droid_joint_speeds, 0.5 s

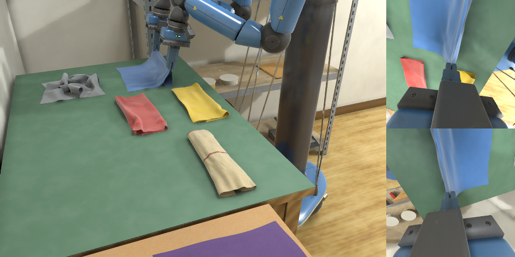R joints 6 -9 126 1 -104 -94, 408 -246 878, 22 -1 -98, 98 -3 22, 3. L joints -40 6 109 -8 -105 -54, 416 -31 878, 22 0 -98, -98 3 -22, 2. Torso joints 687. Base. Camera 763 1102 1312, -30 -81 -50, -93 36 -2

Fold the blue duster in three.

[0.01, -0.16, 0.03, 0.00, 0.10, -0.01, 0.94, -0.08, -0.12, 0.03, 0.00, 0.06, 0.09, 1.00, 0.000, 0.000, 0.000, 0.000]
